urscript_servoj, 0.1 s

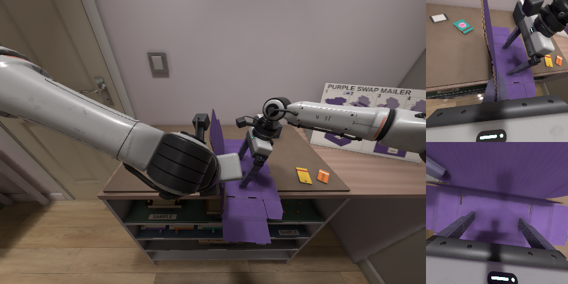R joints 98 30 -102 80 -71 71 -42, 539 -94 29, 1 28 -96, 100 -3 0, 127. L joints 122 18 -109 127 -113 65 122, 433 -14 114, 59 -23 -77, -2 -96 27, 3. Torso joints 250. Base. Camera 155 3 435, 81 2 -58, 3 -100 0
servoj([1.7119, 0.5153, -1.7839, 1.3885, -1.2354, 1.2423, -0.7342]) # right
rq_move(1) # right
servoj([2.1304, 0.3218, -1.9071, 2.2252, -1.9652, 1.1301, 2.1291]) # left
rq_move(250) # left
set_torso([0.250])
set_base([0.000, 0.000, 0.0000])

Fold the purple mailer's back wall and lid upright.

servoj([1.6983, 0.5157, -1.7909, 1.3949, -1.2435, 1.2256, -0.7331]) # right
rq_move(0) # right
servoj([2.1618, 0.1966, -1.9006, 2.1287, -1.8424, 1.2177, 2.0313]) # left
rq_move(255) # left
set_torso([0.249])
set_base([0.000, 0.000, 0.0003])
